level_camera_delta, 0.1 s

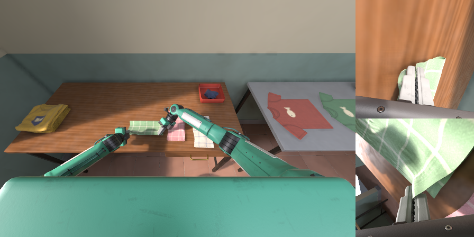R -123 733 399, -58 71 -40, 58 71 40, 2. L -349 736 410, 0 70 72, 0 -72 70, 2. Base. Head 0 54. Camera 1538, 0 81 58, 100 0 0

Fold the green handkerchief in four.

R500501500500500500498 L500501499500500500501 B500500500
